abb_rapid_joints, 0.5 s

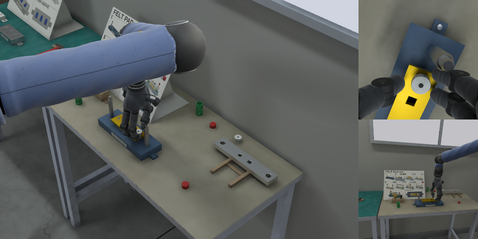R joints 93 44 -117 97 -65 -1 -33, 764 -330 70, -1 0 -100, -100 9 1, 34, tips 0 -29 176, 15 27 178, -15 28 178. Torso joints 805. Base. Camera -422 -1036 1221, 71 33 -63, 42 -91 0
MoveAbsJ [93.1,44.3,-117.5,96.6,-65.1,-0.7,-33.0], vmax, fine, tool0;
g_MoveTo 34.3;
Set_thumb [0.0,-29.4,176.5];
Set_index [15.2,27.3,178.0];
Set_middle [-15.2,27.6,177.9];
Set_torso [804.5];
Set_base [0.0,0.0,0.0];

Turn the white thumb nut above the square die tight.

MoveAbsJ [94.0,44.1,-119.0,96.7,-64.0,-0.2,-38.7], vmax, fine, tool0;
g_MoveTo 33.8;
Set_thumb [0.0,-28.6,176.1];
Set_middle [-15.2,27.6,177.8];
